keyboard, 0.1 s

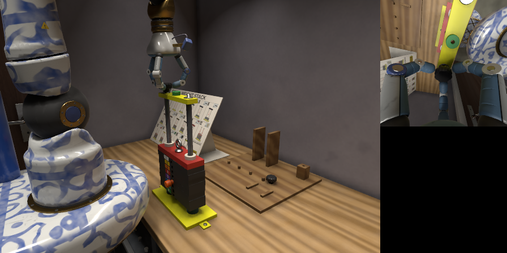R -71 87 693, 0 100 0, -96 0 -29, 37, tips 0 -26 132, 23 13 132, -23 13 132. Base. Camera 431, -1 28 96, 100 3 0

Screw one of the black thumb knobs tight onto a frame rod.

> x6 thumb 0 2 0 index -2 -1 0 middle 3 -2 1
